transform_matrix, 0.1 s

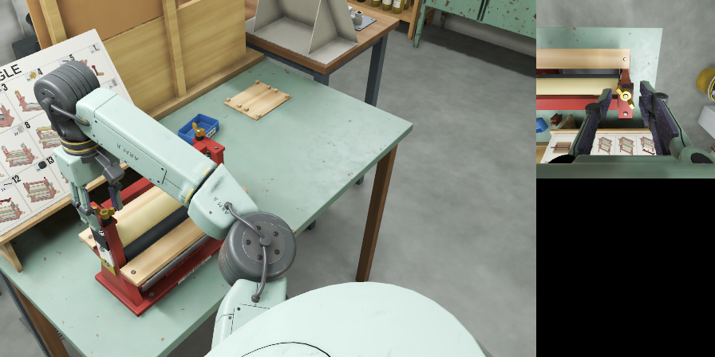R 740 -244 274, 0 1 -100, 0 100 1, 44. Base. Camera 100 46 928, 48 -56 -67, -76 -66 0
matrix: -1.000 0.001 0.000 0.740 0.001 1.000 0.008 -0.244 0.000 0.008 -1.000 0.274; gripper: 0.044
base: 0.000 0.000 0.000

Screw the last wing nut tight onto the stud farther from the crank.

matrix: -1.000 -0.002 0.000 0.739 -0.002 1.000 0.008 -0.244 0.000 0.008 -1.000 0.274
